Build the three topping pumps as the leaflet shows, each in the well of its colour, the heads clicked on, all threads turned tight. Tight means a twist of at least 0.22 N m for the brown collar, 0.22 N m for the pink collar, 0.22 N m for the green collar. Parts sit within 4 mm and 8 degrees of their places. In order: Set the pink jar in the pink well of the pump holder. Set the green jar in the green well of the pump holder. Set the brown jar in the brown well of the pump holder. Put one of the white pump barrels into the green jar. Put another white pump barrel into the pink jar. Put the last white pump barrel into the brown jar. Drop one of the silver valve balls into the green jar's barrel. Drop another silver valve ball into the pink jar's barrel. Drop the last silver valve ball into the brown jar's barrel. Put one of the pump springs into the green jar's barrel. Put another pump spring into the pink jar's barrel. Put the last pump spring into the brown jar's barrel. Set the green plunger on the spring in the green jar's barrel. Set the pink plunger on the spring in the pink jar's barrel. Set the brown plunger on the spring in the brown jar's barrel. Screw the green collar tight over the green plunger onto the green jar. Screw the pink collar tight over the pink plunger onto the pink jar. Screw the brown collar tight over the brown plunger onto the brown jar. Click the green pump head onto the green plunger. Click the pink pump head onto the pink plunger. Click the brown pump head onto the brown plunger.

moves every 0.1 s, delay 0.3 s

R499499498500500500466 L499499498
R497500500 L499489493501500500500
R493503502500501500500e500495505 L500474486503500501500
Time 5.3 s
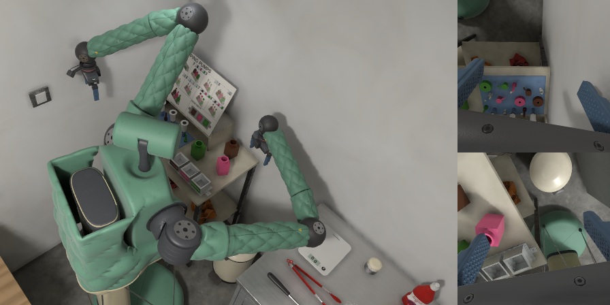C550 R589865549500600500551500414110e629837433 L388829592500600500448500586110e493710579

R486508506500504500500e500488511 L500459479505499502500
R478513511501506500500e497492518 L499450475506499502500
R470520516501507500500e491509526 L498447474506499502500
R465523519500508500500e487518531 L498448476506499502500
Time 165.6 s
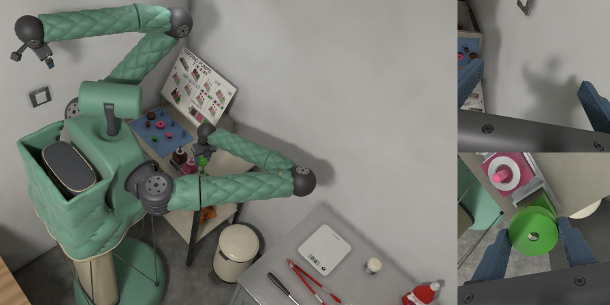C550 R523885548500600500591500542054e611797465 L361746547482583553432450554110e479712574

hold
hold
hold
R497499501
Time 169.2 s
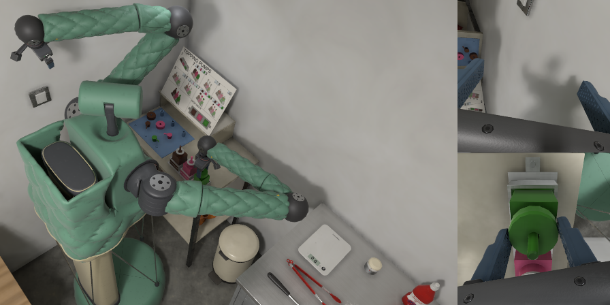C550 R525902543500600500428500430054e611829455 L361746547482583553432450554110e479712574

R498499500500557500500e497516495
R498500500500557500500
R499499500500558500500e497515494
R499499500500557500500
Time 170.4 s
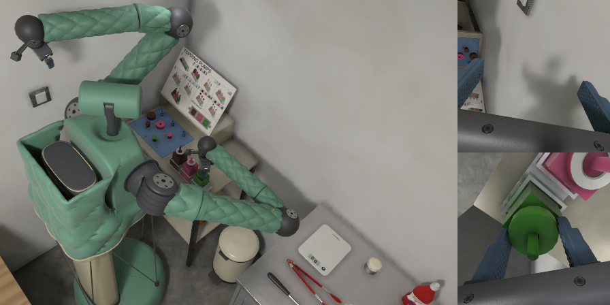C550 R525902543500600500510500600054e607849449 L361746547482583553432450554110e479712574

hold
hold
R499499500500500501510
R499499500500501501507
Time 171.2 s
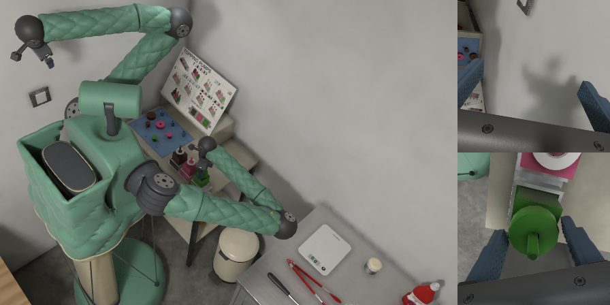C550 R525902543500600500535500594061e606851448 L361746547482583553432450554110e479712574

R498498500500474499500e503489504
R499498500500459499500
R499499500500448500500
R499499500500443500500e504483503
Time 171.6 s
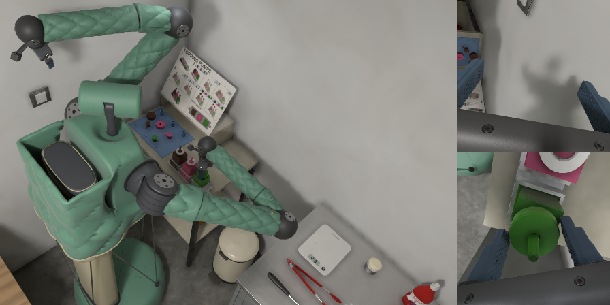C550 R525902543499600500523500597061e606851448 L361746548482583553432450554110e479712574

R498499500500442500500
R498498500500441500500
R499498500500441500500e503482505
R499499500500442500500
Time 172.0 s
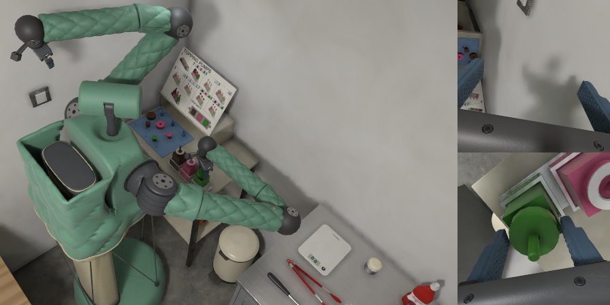C550 R525902543500600500443500582061e608843450 L361745547482583553432450554110e479712574

R499499500500442499500
R498499500500442500500e503484504
R498498500500441500500
R499498500500441500500e503482504
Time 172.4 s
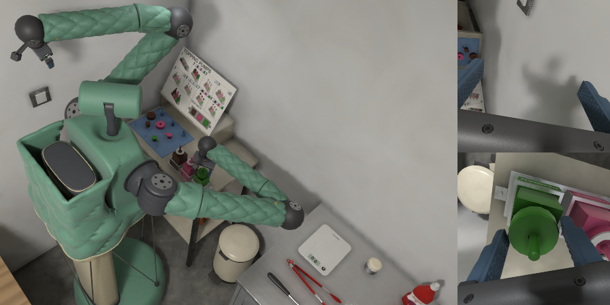C550 R525902543500600500401500513061e610836452 L361746548482583553432450554110e479712574

R498499500500440500500
R499498500500442500500
R499498500500443500500e502484503
R498499500500442500500
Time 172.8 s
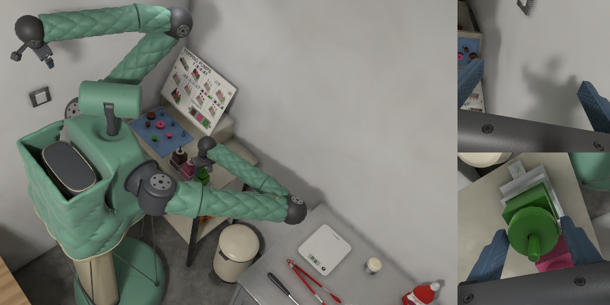C550 R525902543500600500426500433061e611829455 L361746547482583553432450554110e479712574

R498499500500441500500e501483506
R498499500500440500500
R499498500500441500500e501484504
R499499500500441500500
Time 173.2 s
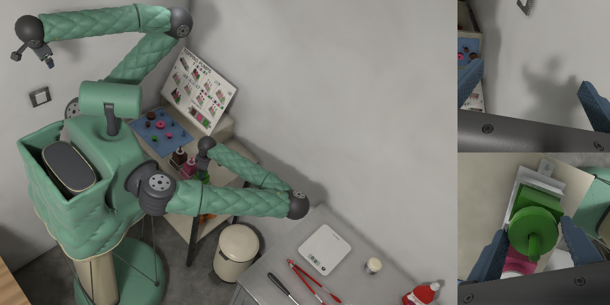C550 R525903543500600500499500400061e611822457 L361746547482583553432450554110e479712574

R499498500500442500500e500483506
R498499500500443500500
R499498500500440499500
R499498500500441500500e500484506
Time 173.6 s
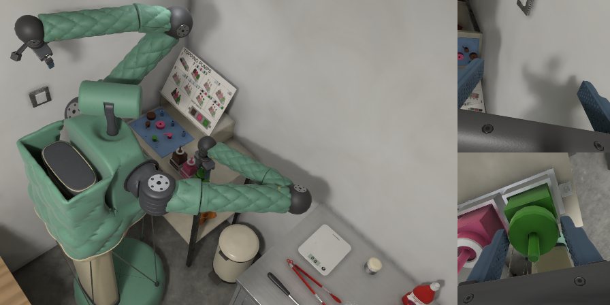C550 R525902543500600500567500425061e612817458 L361746548482583553432450554110e479712574

R498499500500444500500
R498499500500452500500
R498499500500465500487e499489505
R499498500500480500500
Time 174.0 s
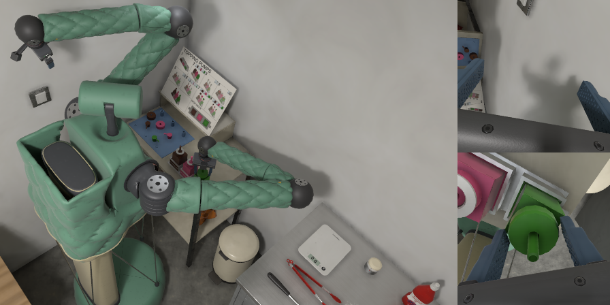C550 R525902543500600500600500500061e612811461 L361745548482583553432450554110e479712574

R499498500500493499500
hold
R499499500500502500500
R499499500500513500492
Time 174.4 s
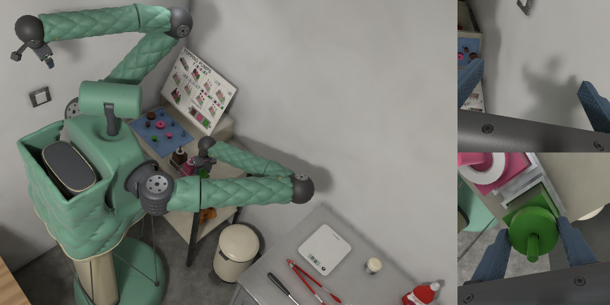C550 R525902543499600500591501542054e611805463 L361746548482583553432450554110e479712574

R499499500500527500500
R498500500500542500500
R498500500499552500500
R498500500499557500500e500516496
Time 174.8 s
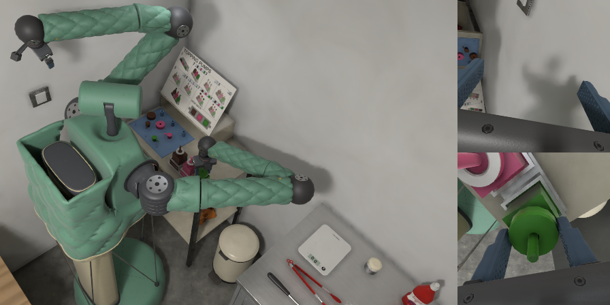C550 R525902543500600500597500525054e612807462 L361746548482583553432450554110e479712574

R498500500500557500500
R498499499500557500500
R498499499500559500500e499518493
R498500500499557500500
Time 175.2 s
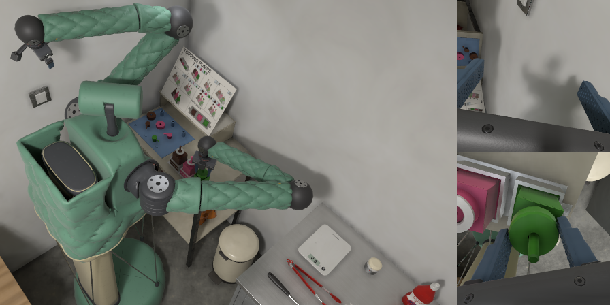C550 R525902543500600500587500451054e612814460 L361746547482583553432450554110e479713574

R498500500499557500500e499516496
R499500500500557500500
R499500499500558500500e499516492
R498500499500558500500
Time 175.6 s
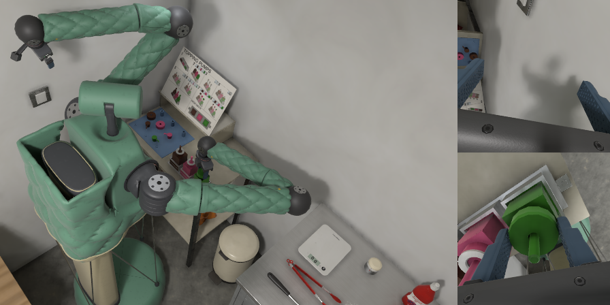C550 R525902543500600500523500403054e612821458 L361746547482583553432450554110e479712574

R498499500499557500500e499516495
R498499500499558500500
R498499500499558500500e499516494
R498500499500557500500
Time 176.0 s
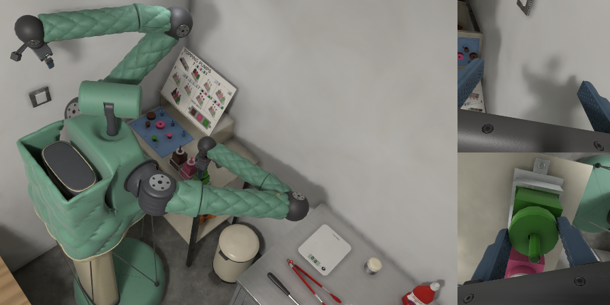C550 R525903543500600501443501418054e611827455 L361746547482583553432450554110e479712574

R498500500500557501500e497515494
R498499500500557501500
R498499500500558501500
R498500500500559500500e497517494
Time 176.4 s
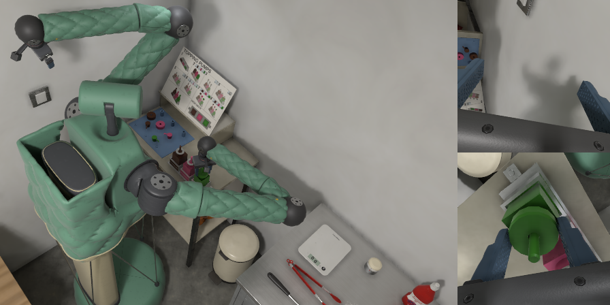C550 R525903543500600500403500476054e610832453 L361746548482583553432450554110e479712574

R498500500500557500500
R498499500500558500500
R499499500500558501500e495517493
R499500500500558501500
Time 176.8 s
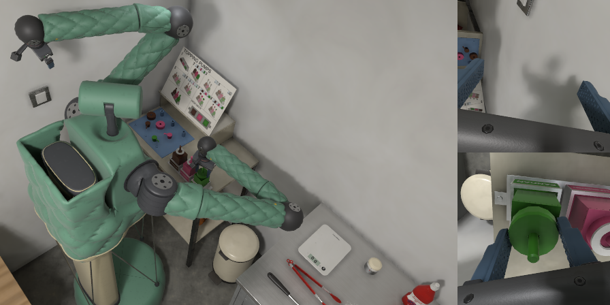C550 R525903543500600500422500563054e609841451 L361745547482583553432450554110e479712574

R498500500500558500500
R498499500500557499500e496516495
R498499500500550500500
R498500500500539500500
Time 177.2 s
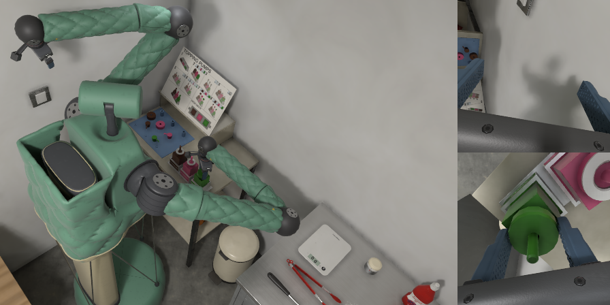C550 R525903543500600500494500600054e607848449 L361745547482583553432450554110e479712574

R498499500500523500500
R499499500500509500500
hold
hold
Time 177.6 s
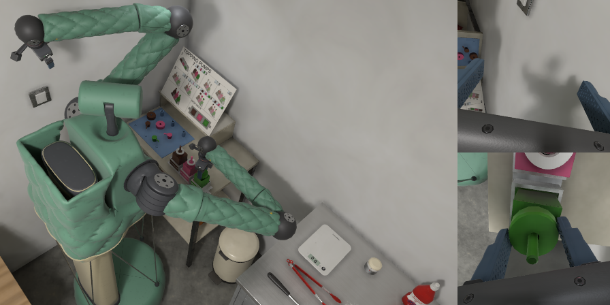C550 R525903543500600500548500588054e605853448 L361746548482583553432450554110e479712574

R498499500500500499510
R498499500500500499507
hold
hold
R499499500
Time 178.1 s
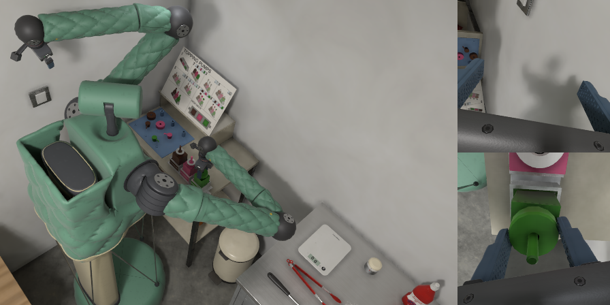C550 R525903543500600500550500587054e605853448 L361746547482583553432450554110e479712574

R499499500500490500500
R499498500500476500500e503490501
R499498500500461500500
R498498500500450500500
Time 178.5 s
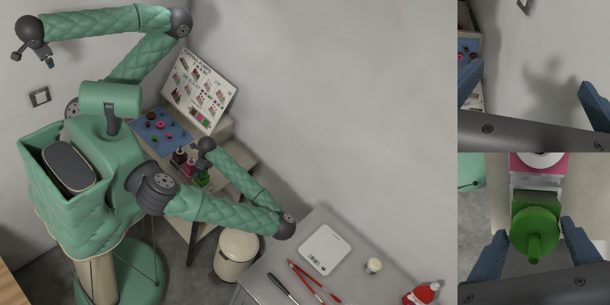C550 R525903543500600500549500587061e605853448 L361746548482583553432450554110e479712574

R498499500500444500500e505483503
R498499500500442500500
R499498500500443500500e505481503
R499498500500443500500
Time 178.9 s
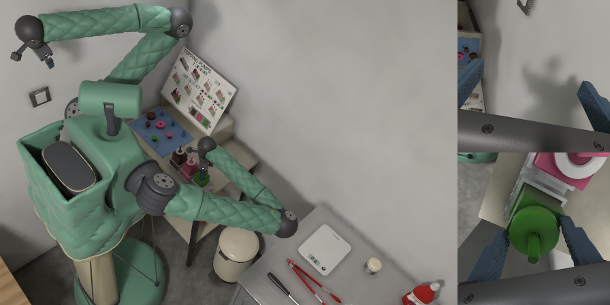C550 R525903543500600500491500600061e607847449 L361746548482583553432450554110e479712574

R499498500500442500500
R498499500500442500500e504483504
R498499500500442500500
R499498500500441500500
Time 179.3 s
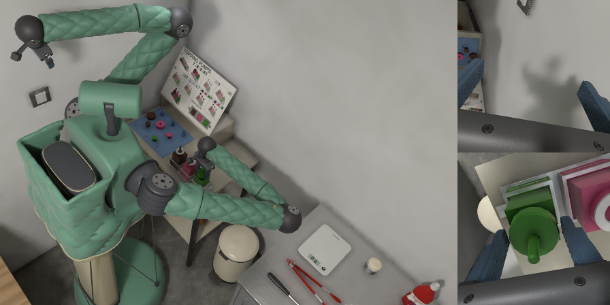C550 R525903543500600500421500562061e609840451 L361745548482583553432450554110e479712574

R499499500500442500500e502484504
R499499500500442500500
R498498501500443500500
R498498500500443500500e503484503
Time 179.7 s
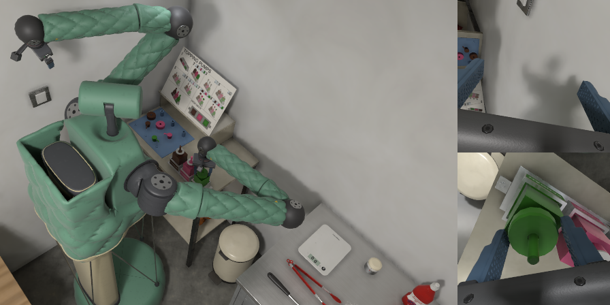C550 R525903543500600500400500494061e610835453 L361746548482583553432450554110e479712574

R498499500500443500500
R499499500500443500500e502483504
R499499500500443500500
R499498500500442500500
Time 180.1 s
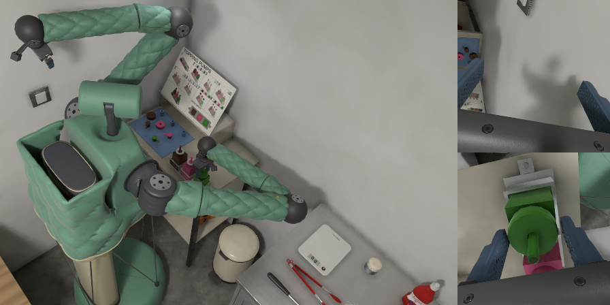C550 R525903543500600500446500416061e611826455 L361746548482583553432450554110e479712574

R498498500500442500500e500484507
R498498500500443500500
R499498500500443500500e500483506
R499499500500443500500
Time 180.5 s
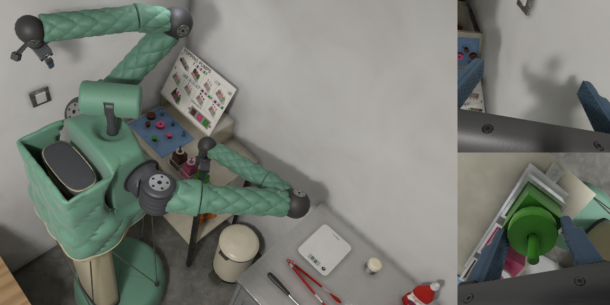C550 R525903543500600500525500403061e612820458 L361746548482583553432450554110e479712574

R499499501500443499500
R498499500500442500500e499484508
R498498500500442500500
R499498500500448500500
